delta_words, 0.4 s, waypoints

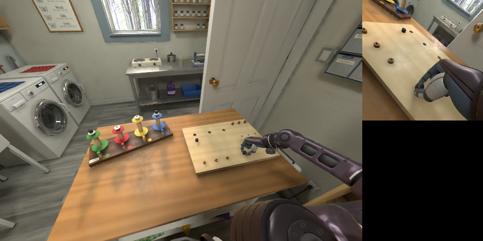R 320 510 369, -16 98 -8, -47 0 88, 5, tips 13 27 105, 13 52 106, 5 37 55, -8 34 49, -18 34 44. Base. Head -32 39. Camera 549, 0 63 77, 100 0 0

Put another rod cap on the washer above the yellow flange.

R left 79 up 30 away 21 close 5t501507498i501492498m500501499r499501499l500500500 B500500500 E500500
